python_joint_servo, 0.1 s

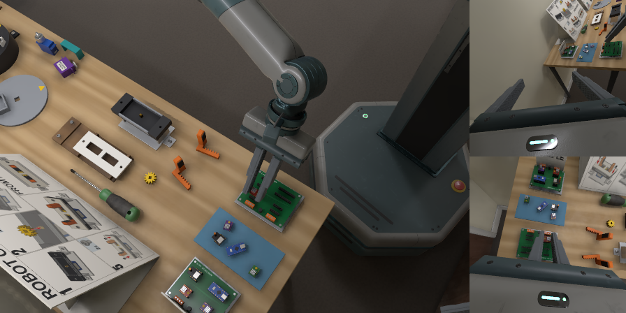R joints 62 38 -97 117 -152 72 80, 583 -134 64, 50 9 -86, 19 -98 0, 19. L joints 93 -19 125 124 140 113 -169, 608 275 240, 70 -52 -48, -70 -65 -31, 128. Torso joints 800. Camera 795 71 851, -27 -33 -90, -72 70 -4
right.servo_j([1.086, 0.671, -1.689, 2.048, -2.646, 1.260, 1.398])
right.gripper.move(0.019)
left.servo_j([1.629, -0.324, 2.180, 2.158, 2.452, 1.977, -2.942])
left.gripper.move(0.128)
torso.move(0.800)

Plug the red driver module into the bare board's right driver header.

right.servo_j([1.080, 0.669, -1.691, 2.041, -2.653, 1.255, 1.399])
right.gripper.move(0.010)
